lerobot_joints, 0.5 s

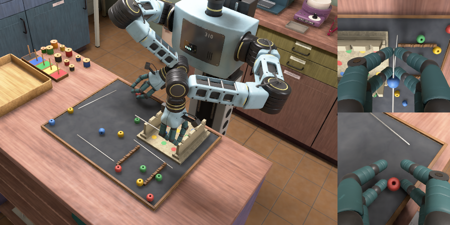R joints 113 0 -127 136 -98 100 91, 317 -160 42, 51 -60 -62, -76 -65 0, 19, tips 19 -17 131, 19 18 131, -19 18 131, -19 -18 131. L joints 95 37 -84 89 -88 101 51, 515 173 143, 0 5 -100, 100 0 0, 0, tips 19 8 131, 19 -8 131, -19 -8 131, -19 8 131. Torso joints 685. Base. Camera 1174 576 949, -62 -41 -67, -61 79 8
{"right_j1.pos": 113.5, "right_j2.pos": -0.3, "right_j3.pos": -127.1, "right_j4.pos": 135.7, "right_j5.pos": -98.1, "right_j6.pos": 99.8, "right_j7.pos": 91.0, "right_grip.pos": 17, "right_thumb_x.pos": 18.7, "right_thumb_y.pos": -16.9, "right_thumb_z.pos": 130.7, "right_index_x.pos": 18.6, "right_index_y.pos": 17.9, "right_index_z.pos": 130.7, "right_middle_x.pos": -18.6, "right_middle_y.pos": 18.4, "right_middle_z.pos": 131.4, "right_ring_x.pos": -18.6, "right_ring_y.pos": -18.5, "right_ring_z.pos": 131.2, "left_j1.pos": 95.1, "left_j2.pos": 37.3, "left_j3.pos": -84.5, "left_j4.pos": 88.5, "left_j5.pos": -88.0, "left_j6.pos": 100.8, "left_j7.pos": 51.3, "left_grip.pos": 0, "left_thumb_x.pos": 18.5, "left_thumb_y.pos": 7.9, "left_thumb_z.pos": 130.9, "left_index_x.pos": 18.6, "left_index_y.pos": -7.9, "left_index_z.pos": 131.0, "left_middle_x.pos": -18.6, "left_middle_y.pos": -7.9, "left_middle_z.pos": 130.7, "left_ring_x.pos": -18.6, "left_ring_y.pos": 7.5, "left_ring_z.pos": 131.0, "t1.pos": 684.8, "forward.pos": 0.0, "left.pos": 0.0, "turn_left.pos": 0.0}

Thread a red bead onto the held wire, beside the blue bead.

{"right_j1.pos": 121.9, "right_j2.pos": 16.9, "right_j3.pos": -123.1, "right_j4.pos": 139.9, "right_j5.pos": -104.3, "right_j6.pos": 89.8, "right_j7.pos": 83.3, "right_grip.pos": 5, "right_thumb_x.pos": 18.7, "right_thumb_y.pos": -12.0, "right_thumb_z.pos": 128.9, "right_index_x.pos": 18.6, "right_index_y.pos": 9.6, "right_index_z.pos": 128.1, "right_middle_x.pos": -18.6, "right_middle_y.pos": 6.8, "right_middle_z.pos": 128.2, "right_ring_x.pos": -18.6, "right_ring_y.pos": -7.9, "right_ring_z.pos": 127.8, "left_j1.pos": 95.1, "left_j2.pos": 37.3, "left_j3.pos": -84.5, "left_j4.pos": 88.5, "left_j5.pos": -88.0, "left_j6.pos": 100.8, "left_j7.pos": 51.3, "left_grip.pos": 0, "left_thumb_x.pos": 18.5, "left_thumb_y.pos": 4.5, "left_thumb_z.pos": 129.2, "left_index_x.pos": 18.6, "left_index_y.pos": -2.7, "left_index_z.pos": 128.9, "left_middle_x.pos": -18.6, "left_middle_y.pos": -2.2, "left_middle_z.pos": 128.1, "left_ring_x.pos": -18.6, "left_ring_y.pos": 1.7, "left_ring_z.pos": 128.3, "t1.pos": 685.1, "forward.pos": 0.0, "left.pos": 0.0, "turn_left.pos": 0.0}
